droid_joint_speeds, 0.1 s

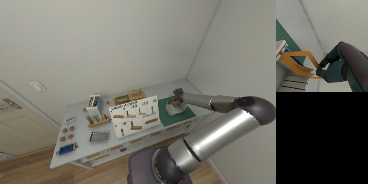R joints 74 54 53 106 37 -29 -118, 551 -337 204, 14 -59 -80, 99 10 10, 0, tips 15 39 125, 16 52 126, 6 44 68, -10 40 61, -21 38 56. Torso joints 811. Base. Camera 22 139 857, 70 -11 -70, -15 -99 0

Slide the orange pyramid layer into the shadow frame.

[0.00, 0.45, -0.02, -0.06, -0.42, -0.21, 0.08, 1.00, 0.000, 0.000, 0.000, 0.000, 0.000, 0.000, 0.000, 0.000, 0.000, 0.000, 0.000, 0.000, 0.000, 0.000, 0.000, 0.003, 0.000, 0.000, 0.00]
